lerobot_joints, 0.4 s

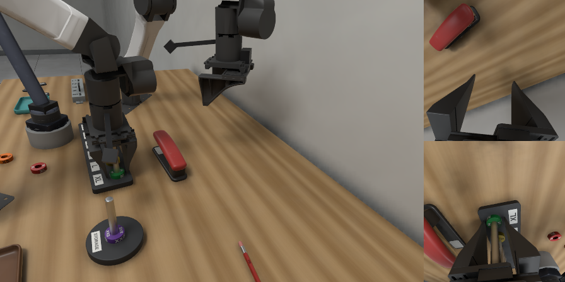R joints 52 5 120 54 82 -80, 246 -96 28, -9 10 -99, -74 -67 0, 38. L joints 29 32 58 88 94 27, 386 113 143, 7 5 -100, 4 100 5, 75. Camera 528 -489 372, -18 85 -50, 97 25 6
{"right_j1.pos": 51.8, "right_j2.pos": 4.7, "right_j3.pos": 120.4, "right_j4.pos": 53.6, "right_j5.pos": 82.3, "right_j6.pos": -80.3, "right_grip.pos": 51, "left_j1.pos": 28.9, "left_j2.pos": 32.2, "left_j3.pos": 57.7, "left_j4.pos": 87.9, "left_j5.pos": 94.4, "left_j6.pos": 26.5, "left_grip.pos": 100}

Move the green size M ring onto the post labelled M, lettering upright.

{"right_j1.pos": 51.6, "right_j2.pos": 4.7, "right_j3.pos": 119.6, "right_j4.pos": 54.6, "right_j5.pos": 82.0, "right_j6.pos": -80.5, "right_grip.pos": 35, "left_j1.pos": 28.9, "left_j2.pos": 32.2, "left_j3.pos": 57.7, "left_j4.pos": 87.9, "left_j5.pos": 94.4, "left_j6.pos": 26.5, "left_grip.pos": 100}
